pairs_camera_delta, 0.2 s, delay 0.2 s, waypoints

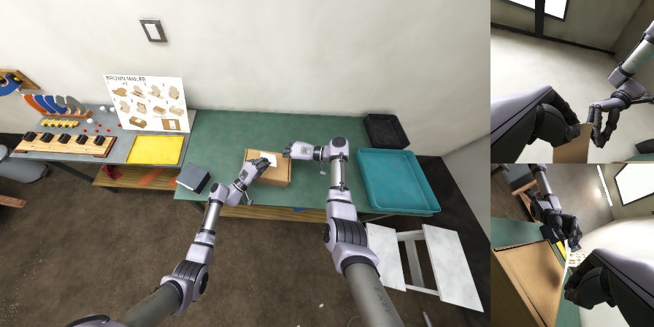R 194 -41 790, -40 -4 92, -91 -14 -40, 0, tips 15 42 124, 21 52 125, 5 50 125, -12 41 60, -27 39 55. L 100 2 736, 78 -41 48, -5 72 69, 0, tips 15 -41 124, 21 -52 125, 5 -54 125, -12 -43 56, -28 -40 50. Base. Head 8 62. Camera 803, 0 -47 -88

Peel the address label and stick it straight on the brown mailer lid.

R: position x=-32 y=-6 z=+7 rotation rx=+0.1 ry=-0.2 rz=-0.1 thumb thumb_x=+1 thumb_y=+4 thumb_z=-1 index index_x=+0 index_y=-3 index_z=-1 middle middle_x=+0 middle_y=-2 middle_z=+0 ring ring_x=+0 ring_y=+0 ring_z=+0 little little_x=+0 little_y=+0 little_z=-1 | L: position x=+3 y=+5 z=+23 rotation rx=+0.0 ry=-1.3 rz=-2.3 grip=+1 thumb thumb_x=+1 thumb_y=-7 thumb_z=-2 index index_x=-1 index_y=+6 index_z=-2 middle middle_x=+0 middle_y=+2 middle_z=-1 ring ring_x=+0 ring_y=+0 ring_z=+0 little little_x=+0 little_y=+1 little_z=+0 | base forward=+0 left=+0 turn_left=+0.0 | head pan=+0.9 tilt=+0.1
